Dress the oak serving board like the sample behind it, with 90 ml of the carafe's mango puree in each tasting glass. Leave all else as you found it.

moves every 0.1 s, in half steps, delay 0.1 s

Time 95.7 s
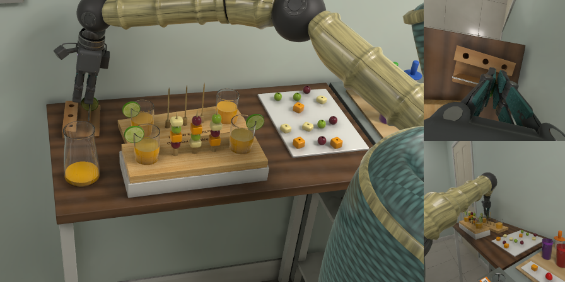C537 R432723592483599497487500599004e555644561

hold
hold
R502492500
R502482500
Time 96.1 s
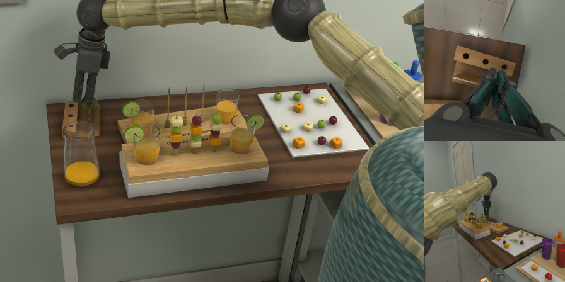C537 R432723591483599497487500599004e555644561

R500472500
R502464500
R514462498500498500500
R528462499
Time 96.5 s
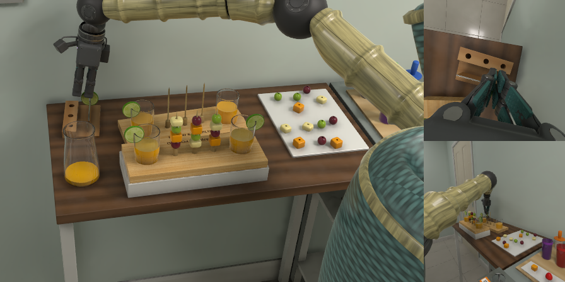C537 R432718592483599497487500599004e556641560

R550464500500496500500e555454524
R571464502500494500500e577446536
R589462500500494500500e591438536
R599460499500494500500
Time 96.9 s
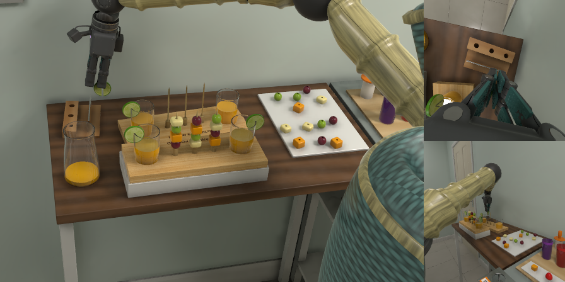C537 R442710592483598498484500599004e568631565

R602460498498492498500
R603464500498492498500
R605472502498492498500e603458524
R607476500498492498500e603466524
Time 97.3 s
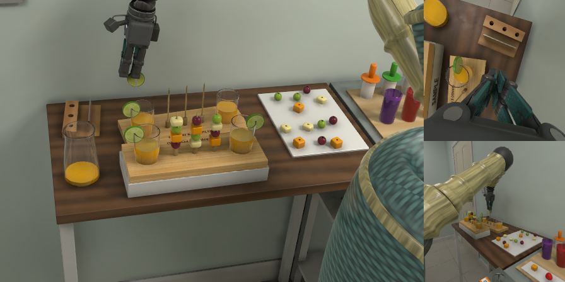C537 R464702592483598497479499598004e590617571

R607480500498492498500e603470520
R607486500500494498500e603474516
R609492500500494498500
R609496500498492498500
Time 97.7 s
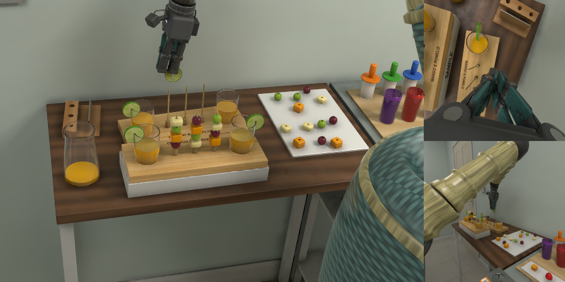C537 R488697592483598496474499597004e613609575

R609500500498492498500
R607504500500492498500e604500510
R597508499500494498500
R585512500498494498500
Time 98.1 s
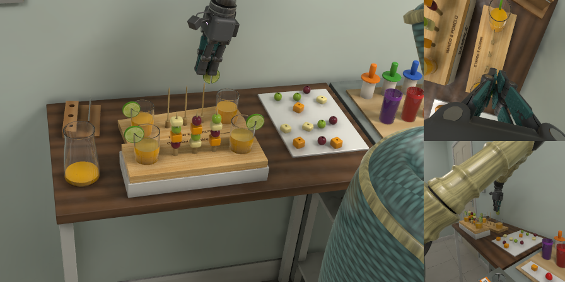C537 R512697592483598495468499595004e636607577

R561512501
R538512500500498498500
R518510498
R504508500
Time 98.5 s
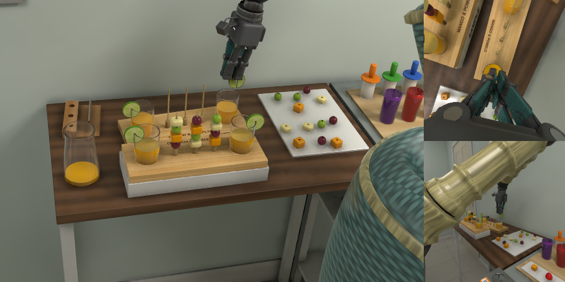C537 R526700592483598494466500594004e649608578

hold
R500502500
hold
hold
